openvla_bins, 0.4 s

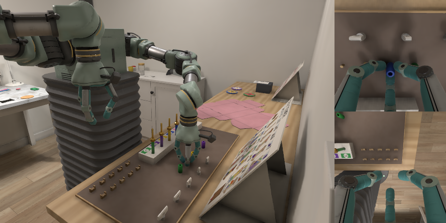R -196 12 582, 1 94 35, -89 16 -42, 35, tips 0 -26 146, 22 13 146, -23 13 146. L 73 180 779, 0 94 35, -4 35 -94, 16, tips 0 16 146, 15 -9 146, -12 -7 147. Base. Camera 1274, 0 -94 -35

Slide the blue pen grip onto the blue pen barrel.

128 128 128 128 128 128 63 128 128 128 128 128 128 128 128 128 128 124 126 128 128 128 0 128 126 127 124 131 127 130 129 127 128 128 128
